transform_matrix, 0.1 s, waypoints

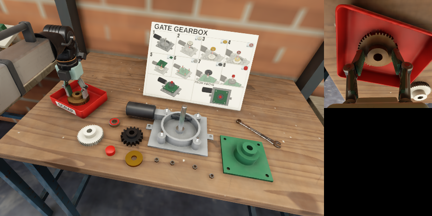R 626 438 36, 0 0 -100, 52 -86 0, 54. Base. Camera 384 -172 512, 59 44 -68, 64 -76 6
matrix: 0.856 0.517 -0.003 0.626 0.517 -0.856 0.002 0.438 -0.002 -0.003 -1.000 0.036; gripper: 0.054
base: 0.000 0.000 0.000

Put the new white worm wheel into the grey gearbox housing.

matrix: 0.854 0.520 0.001 0.626 0.520 -0.854 0.004 0.438 0.003 -0.003 -1.000 0.056
